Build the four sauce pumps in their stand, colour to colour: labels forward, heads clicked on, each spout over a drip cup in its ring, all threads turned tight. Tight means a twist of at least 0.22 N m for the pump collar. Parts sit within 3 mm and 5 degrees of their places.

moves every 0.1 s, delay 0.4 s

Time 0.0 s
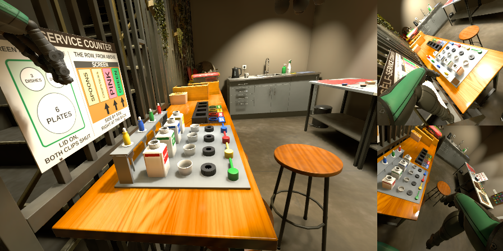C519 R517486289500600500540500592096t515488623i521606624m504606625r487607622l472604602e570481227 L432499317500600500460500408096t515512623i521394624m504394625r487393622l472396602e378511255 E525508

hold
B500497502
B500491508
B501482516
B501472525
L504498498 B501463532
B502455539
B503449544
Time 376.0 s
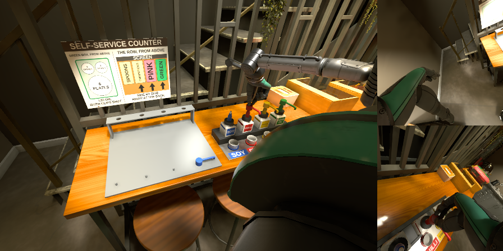C536 R564585411500600502571499571002t515538624i524556626m506555624r490540566l479539559e588526319 L373498219501600500571500430096t515512623i521394624m504394625r487393622l472396602e417502143 E455536

R499519502m500503502
hold
hold
R498513501t502504499m500500501
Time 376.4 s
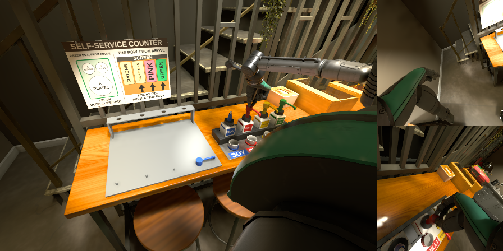C536 R564586412499600502571499570002t514538624i524556625m506555624r490540566l479539559e588526319 L373498219501600500571500430096t515512623i521394624m504394625r487393622l472396602e417502143 E455536

R498508501t502507498i499498499m500499500r500500499l500500499
R498504501t502504499m500499500
R498499501t501499500i500500501m500502500r499500500l500500501
R498496499t500494502i501502501m500504501r500500501l500500501
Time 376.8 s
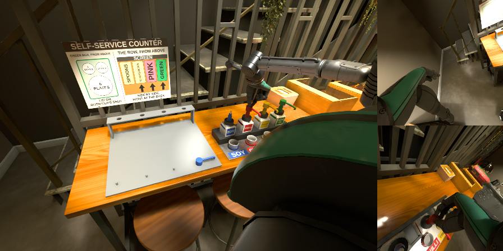C536 R564586412499600502571499570002t514538624i524556625m506555624r490540566l479539559e588526320 L373498219501600500571500430096t515512623i521394624m504394625r487393622l472396602e417502143 E455536

R499495499t499492502i501504501m500506501
R500495499t500489501i500509500m500510501
Rt500486500i500513500m500514500
Rt500488500i500512500m500512500
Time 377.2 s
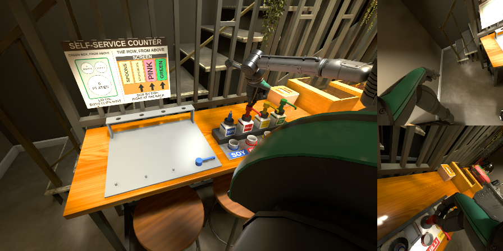C536 R563586410499600500571500571000t516540623i523556625m506555625r490540565l479539559e588526318 L373498219500600500571500430096t515512623i521394624m504394625r487393622l472396602e417502142 E455536

hold
hold
hold
hold
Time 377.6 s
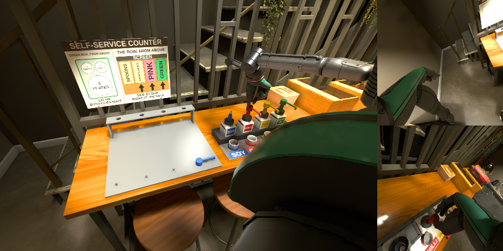C536 R563584410499600500571500571021t515529625i524565625m506565625r490540566l479539559e588526318 L373498219501600500571500430096t515512623i521394624m504394625r487393622l472396602e417502142 E455536

R500501499
R500506500
R500511501
R500513501
R500511501
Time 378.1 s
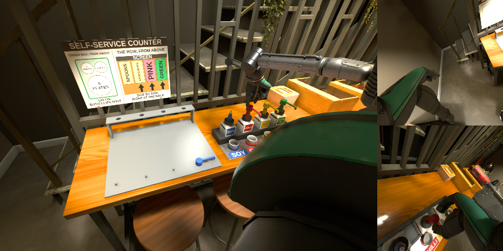C536 R563585410499600500571500571035t515522625i524572626m506572625r490540566l479539559e588526318 L373498219501600500571500430096t515512623i521394624m504394625r487393622l472396602e417502142 E455536

R500507500
hold
hold
Rt500505500i500497500m500497500
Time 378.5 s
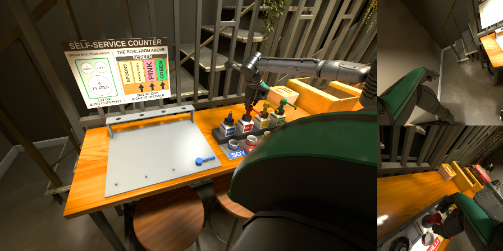C536 R563589411499600500571500571035t515522625i524572626m506572625r490540566l479539559e588527319 L373498219501600500571500430096t515512623i521394624m504394625r487393622l472396602e417502142 E455536

Rt500507500i500494500m500495500
Rm500495500
Rt500506500i500494500m500495500
Rt500502500i500494500m500495500
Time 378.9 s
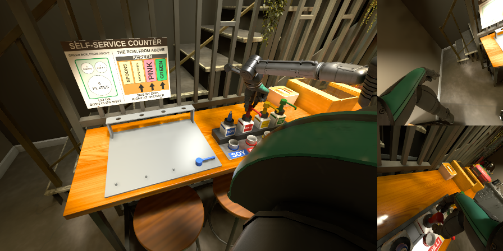C536 R563590411499600500571500571034t515523625i524571626m506572625r490540566l479539559e588527319 L373498219501600500571500430096t515512623i521394624m504394625r487393622l472396602e417502142 E455536

Rt500500499i500494500m500499500
Rt501506498i499498499m500498499
Rt501513497i499498499m500496498r500500498l500500498
R500500500500501500500t502514497i499497498r500500497l501500497
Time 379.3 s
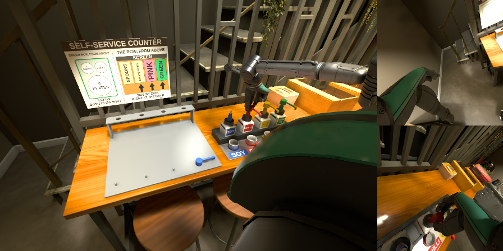C536 R563590411499600500571500571023t515528625i524565626m506567626r490540566l479539559e588527319 L373498219501600500571500430096t515512623i521394624m504394625r487393622l472396602e417502142 E455536

R500500500500504500500t501512497
R500500500500508500500t501510497i499495498m500495498r500500497l501501497
R500500500500510500500m500494498r500500497
R500500500500509500500l500500498
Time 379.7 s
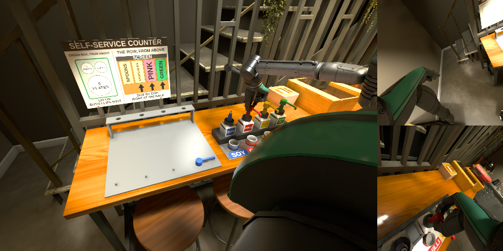C536 R563590411499600500571500570021t515529624i524565626m506566625r490540564l479539558e588527319 L373498219501600500571500430096t515512623i521394624m504394625r487393622l472396602e417502142 E455536

R500499500500506500500r500500497l500500498
hold
Rt504513497i499495499m499493498r500501497l500501498
Rt504514497i499494499l500501498
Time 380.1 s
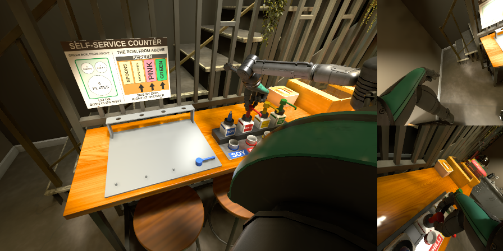C536 R564590411499600500578500562021t514529624i524564625m507567625r491540561l479540555e587529320 L373498219501600500571500430096t515512623i521394624m504394625r487393622l472396602e417502142 E455536

Rt504515496m499492497r499501498
Rr499501499l500501499
R501500500500502500500t504514496
R501500500500505500500r500502499
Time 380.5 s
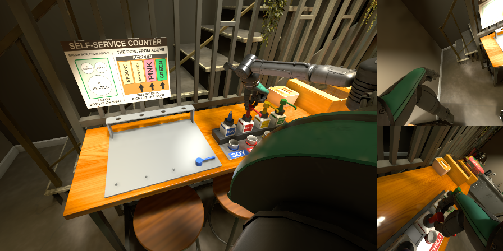C536 R563590411499600500580500559021t513529624i524564625m506567625r491541558l479540553e586530321 L373498219501600500571500430096t515512623i521394624m504394625r487393622l472396602e417502142 E455536

R500500500500505500500
hold
R500500500500501500500
hold
hold
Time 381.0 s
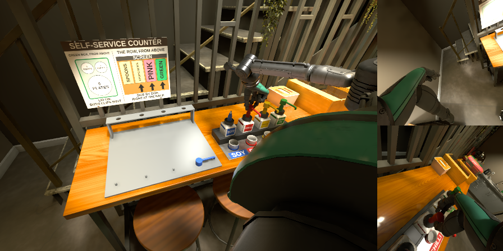C536 R564590411499600500582500557020t514530624i524564625m506566625r490542556l478541551e586531322 L373498219501600500571500430096t515512623i521394624m504394625r487393622l472396602e417502142 E455536

Rt502507498i499497499m500496498
Rt499500500i500499500m500499500
Rt500499500i500501500m500501500
Rt500499500i500502500m500502500
Rt501499500i500503500m500503500
Rt501498500i500503500m500503500
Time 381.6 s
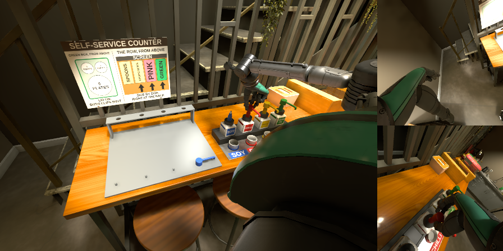C536 R564590411499600500584500555022t513528624i524564625m506567625r490543556l478541551e585531322 L373498219501600500571500430096t515512623i521394624m504394625r487393622l472396602e417502142 E455536

Rt500496500i500504500m500503500
Rt500497500m500501500
Rr500500501l500500501
Rt501499500i500501500r500498504
R500495500r500499503l500498505
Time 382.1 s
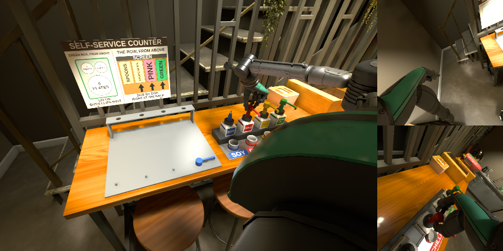C536 R564590411499600500584500555028t514526624i524567626m506570625r490543556l478541551e585531322 L373498219501600500571500430096t515512623i521394624m504394625r487393622l472396602e417502142 E455536

R500488500500498500500r500498506l500499503
R499483497500495500500t501497500i500503500m500503500l501497504
R497482493500492500500r500500504l501498503
R494485487500488500500r500500502l501499503e511487485
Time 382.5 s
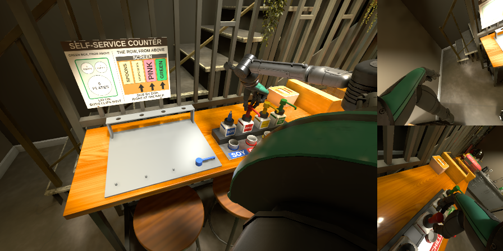C536 R564590411499600500584500555032t514524624i524570626m506571625r490542558l478541552e585531322 L373498219501600500571500430096t515512623i521394624m504394625r487393622l472396602e417502142 E455536

R490491479500485500500r500500502
R487498474500484500500r500500502
R486503472499483500500l500501501
R484507472499482500500
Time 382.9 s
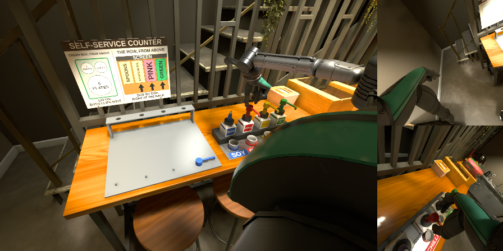C536 R563583409499600501578500562037t515521624i524573626m506573625r490541564l479538557e587528320 L373498219501600500571500430096t515512623i521394624m504394625r487393622l472396602e417502142 E455536

R481508473499481501500
R478508476500481501500
R477508478500482501500
R476509479499482500500
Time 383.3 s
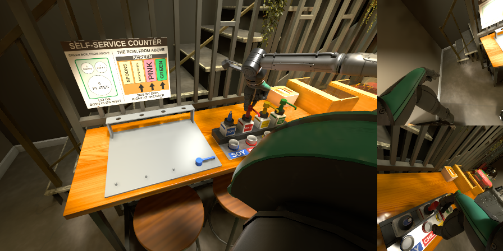C536 R557583398500600500561500579038t515521624i524573626m506574625r490541566l479539559e592520311 L373498219501600500571500430096t515512623i521394624m504394625r487393622l472396602e417502142 E455536

R475508480499481500500
R473508481500481500500
R473508482500482501500
R473508483499482501500
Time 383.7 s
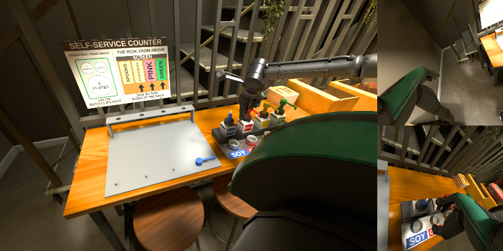C536 R548587387499600500537500593038t515521624i524573626m506574625r490541566l479539559e595516304 L373498219501600500571500430096t515512623i521394624m504394625r487393622l472396602e417502142 E455536

R473508484499482500500
R472509484500482500500
R472510484500482500500
R472511484500481500500
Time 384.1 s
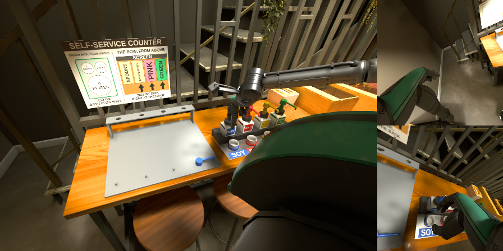C536 R536590379499600500510500600038t515521624i524573626m506574625r490541566l479539559e596514301 L373498219501600500571500430096t515512623i521394624m504394625r487393622l472396602e417502142 E455536

R473512484500481501500
R475514485500482501500
R476517486499482500500
R477521487499482500500
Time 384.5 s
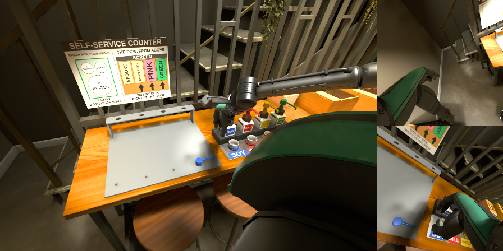C536 R523595371500600500479500598038t515521624i524573626m506574625r490541566l479539559e595516304 L373498219501600500571500430096t515512623i521394624m504394625r487393622l472396602e417502142 E455536

R480524489500482501500
R484525491500482501500
R489526494500483500500
R493524496500487500500
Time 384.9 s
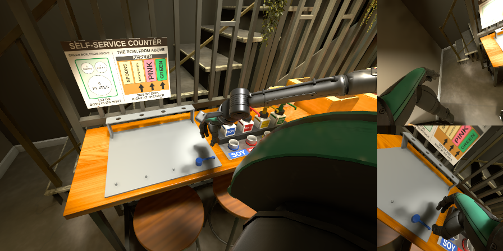C536 R513601365500600499456501590038t515521624i524573626m506574625r490541566l479539559e594518307 L373498219500600500571500430096t515512623i521394624m504394625r487393622l472396602e417502142 E455536

R497520498500492500500
R499512499
R500505500500499500500
hold
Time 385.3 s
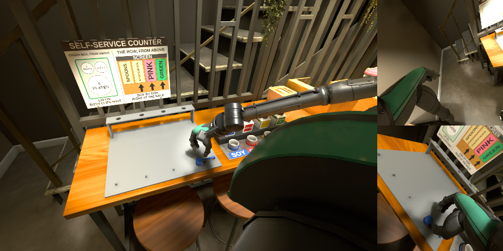C536 R507612362500600499434500576038t515521624i524573626m506574625r490541566l479539559e591522313 L373498219501600500571500430096t515512623i521394624m504394625r487393622l472396602e417502142 E455536

hold
R500505500
R500512500501500501500
R500514499
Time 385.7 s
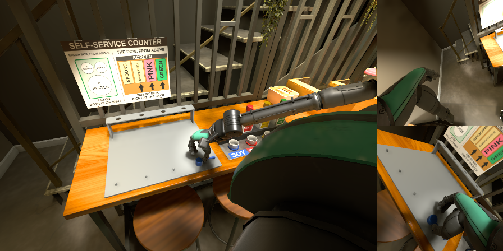C536 R507617362500600499431501572038t515521624i524573626m506574625r490541566l479539559e590524315 L373498219501600500571500430096t515512623i521394624m504394625r487393622l472396602e417502142 E455536

R501513500t500503500i500497500m500497500
R500511500t500505500i500494500m500495500
R500509500t500505500m500495500
R500504500t500504500i500494500m500495500
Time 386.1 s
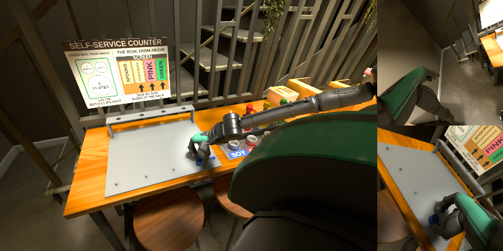C536 R507620362499600500431500572038t515521624i524573626m506574625r490541566l479539559e590526316 L373498219501600500571500430096t515512623i521394624m504394625r487393622l472396602e417502142 E455536

Rt500504500i500494500m500495500
Rt500504500i500494500m500495500
Rt500499500i500499500m500495500
Rm500497500
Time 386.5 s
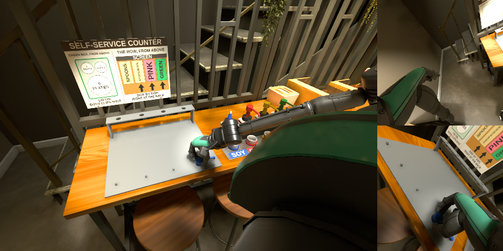C536 R507625362499600500431499572028t515525624i524567626m506569625r490541566l479539559e589528318 L373498219501600500571500430096t515512623i521394624m504394625r487393622l472396602e417502142 E455536

Rt501509498i499494498m500497498r500500499
Rt501517495i498490497m500493496r500500497l500500497
Rt501517496l501500497
Rr500500497
R501500499r500500497l501501498
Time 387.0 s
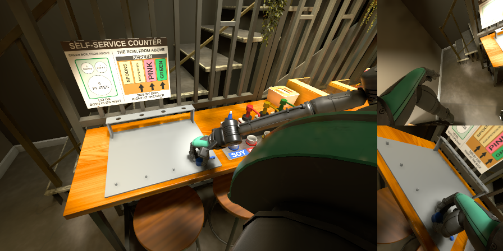C536 R507625362499600500431499572024t515525625i524564626m506564626r490541566l479539559e589528318 L373498219501600500571500430096t515512623i521394624m504394625r487393622l472396602e417502142 E455536

Rl500500498
Ri499490497r500500497l500500498
Rt502517495i499489497m500492497r500500497l500500498
Rt502514496i499490497m500493497l500501498
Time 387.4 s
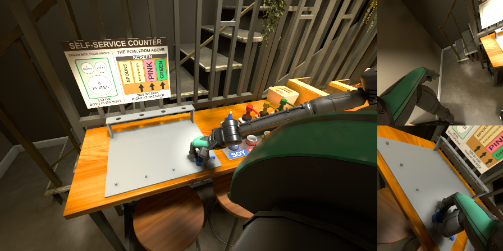C536 R507625362499600500431499572020t515528624i524563626m506563625r490541563l479539557e589528318 L373498219501600500571500430096t515512623i521394624m504394625r487393622l472396602e417502142 E455536

R500498500t502515495i498490497m500492497r500501497l500501498
R500494500t502518495i497489497m500491497l500501498
R501487500500502500500t502519494
R501479500500505500500i498488496r499501499l500501499
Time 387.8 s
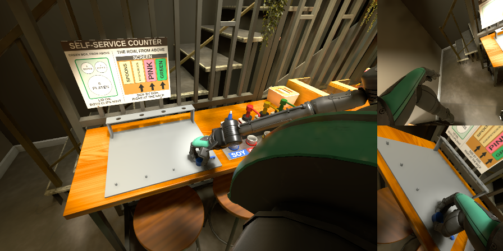C536 R507625361499600500431499572020t514528624i524563626m506564625r490540559l479540554e589528317 L373498219501600500571500430096t515512623i521394624m504394625r487393622l472396602e417502142 E455536

R501474501500509500500
R502473502500514500500t502514496i499490497m500493497r499501499
R504473505500517500500r500501499e506497491
R507474508500519500500t503516496
